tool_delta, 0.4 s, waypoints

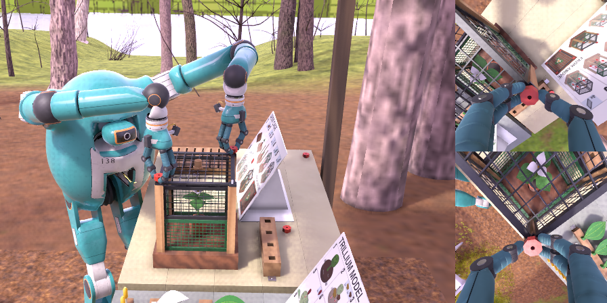R -183 672 1350, 0 100 0, 80 0 -60, 20, tips 0 -18 145, 12 19 146, -12 19 146. L 30 672 1558, -1 100 0, 72 1 69, 20, tips 0 18 144, 12 -17 145, -12 -20 146. Base. Camera 974, 1 40 92, 100 -2 0

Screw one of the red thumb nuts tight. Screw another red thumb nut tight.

R502500500500500602485t500511496i500492498m500491498 L498499500500500601485t500490497i500506499m500511497 B500500500
